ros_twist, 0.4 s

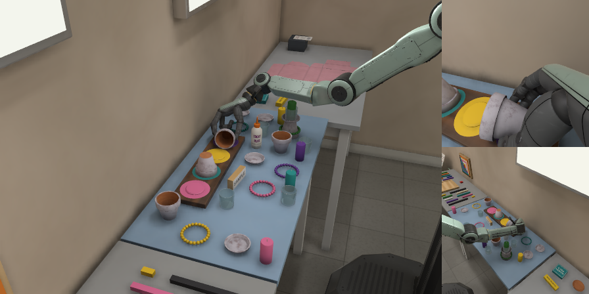R 763 59 879, -16 65 -75, 97 24 0, 54, tips 19 19 149, 31 94 150, 8 90 151, -14 48 79. Base. Camera 151 1353 1699, 38 -77 -52, -90 -44 -1

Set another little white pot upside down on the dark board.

twist: {linear: {x: -0.001, y: 0.004, z: 0.038}, angular: {x: -0.10, y: -0.02, z: 0.04}}
gripper: {position: 0.038}
thumb: {thumb_x: 0.002, thumb_y: 0.036, thumb_z: -0.005}
index: {index_x: -0.002, index_y: -0.016, index_z: -0.003}
middle: {middle_x: 0.000, middle_y: -0.014, middle_z: -0.005}
ring: {ring_x: 0.000, ring_y: 0.001, ring_z: -0.012}
cmd_vel: {linear: {x: 0.000, y: 0.000}, angular: {z: 0.000}}
